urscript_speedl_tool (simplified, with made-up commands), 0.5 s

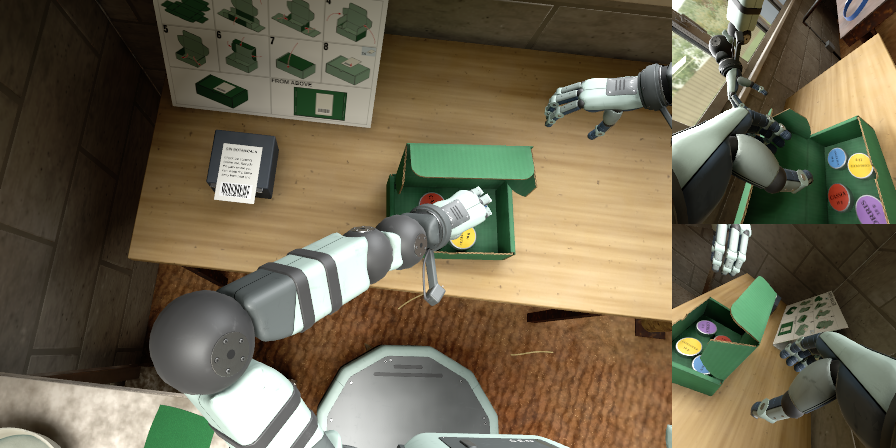R 394 797 347, -17 97 -15, -95 -12 29, 62, tips 12 2 105, 18 77 105, 3 76 105, -11 77 102. L 209 811 191, 19 97 15, -84 24 -48, 44, tips 13 -10 105, 18 -66 105, 3 -66 105, -11 -66 102. Base. Camera 1040, 1 97 22, 100 -1 0

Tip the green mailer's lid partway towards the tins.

right: speedl(in_tool([0.040, 0.165, 0.046, 0.25, -0.09, -0.30]), a=5)
right: rq_move(40)
right: set_thumb([0.001, -0.007, 0.000])
right: set_index([0.000, 0.006, 0.000])
right: set_middle([0.000, 0.006, 0.000])
right: set_ring([0.000, 0.006, 0.000])
left: speedl(in_tool([-0.066, -0.052, -0.042, 0.16, -0.07, -0.39]), a=5)
left: rq_move(166)
left: set_thumb([0.000, -0.013, 0.000])
left: set_index([0.000, 0.013, 0.000])
left: set_middle([0.000, 0.014, 0.000])
left: set_ring([0.000, 0.013, 0.000])
set_base([0.000, 0.000, 0.000])
